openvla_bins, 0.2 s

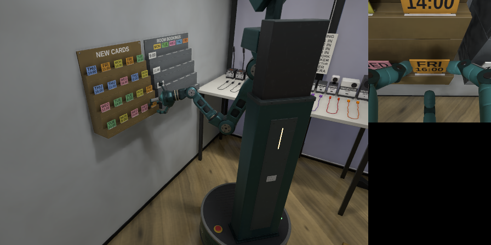R -167 -100 1313, -68 30 67, 72 10 69, 55, tips 0 -37 152, 32 18 152, -29 17 152. Base. Camera 1367, -1 -89 -46

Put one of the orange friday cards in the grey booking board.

128 116 121 128 128 128 88 128 128 128 128 128 128 128 128 128 128 128 128
